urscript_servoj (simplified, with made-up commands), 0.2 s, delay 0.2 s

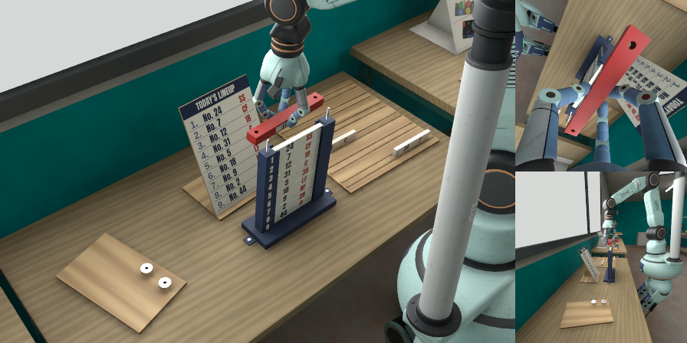R joints -26 4 112 -4 57 21, 359 172 323, 0 1 -100, 99 11 0, 26, tips 0 -26 147, 15 12 144, -15 12 145. Torso joints 282. Base. Camera -317 796 1036, 55 -47 -69, -62 -78 3
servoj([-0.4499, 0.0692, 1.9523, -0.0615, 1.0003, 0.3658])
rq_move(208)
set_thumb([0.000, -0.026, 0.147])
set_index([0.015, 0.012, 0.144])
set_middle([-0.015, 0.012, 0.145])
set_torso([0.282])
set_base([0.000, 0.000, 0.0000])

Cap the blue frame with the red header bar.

servoj([-0.3667, 0.0450, 2.0142, -0.0571, 0.9667, 0.3660])
rq_move(234)
set_thumb([0.000, -0.016, 0.143])
set_index([0.011, 0.007, 0.142])
set_middle([-0.011, 0.006, 0.143])
